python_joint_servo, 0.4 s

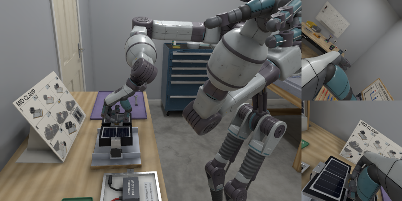R joints 109 25 -106 102 53 -81 106, 735 2 135, 0 2 -100, 93 -37 -1, 0, tips 24 44 133, 27 72 136, 9 55 79. L joints 71 -4 30 130 -28 -89 58, 636 527 580, 97 7 -24, 7 -100 -1, 119, tips 21 14 152, 30 -130 154, 6 -130 154. Torso joints 529. Base. Camera 941 859 612, -36 -85 -39, -93 38 3
right.servo_j([1.895, 0.442, -1.854, 1.775, 0.926, -1.420, 1.848])
right.gripper.move(0.000)
right.move_thumb(0.024, 0.044, 0.133)
right.move_index(0.027, 0.072, 0.136)
right.move_middle(0.009, 0.055, 0.079)
left.servo_j([1.237, -0.064, 0.521, 2.268, -0.496, -1.550, 1.004])
left.gripper.move(0.119)
left.move_thumb(0.021, 0.014, 0.152)
left.move_index(0.030, -0.130, 0.154)
left.move_middle(0.006, -0.130, 0.154)
torso.move(0.529)
base.move(0.000, 0.000, 0.000)

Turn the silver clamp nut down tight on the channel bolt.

right.servo_j([1.838, 0.294, -1.783, 1.593, 1.093, -1.797, 2.308])
right.move_thumb(0.025, 0.050, 0.131)
right.move_index(0.028, 0.065, 0.132)
left.servo_j([1.236, -0.064, 0.521, 2.268, -0.495, -1.550, 1.003])
left.move_thumb(0.021, 0.013, 0.152)
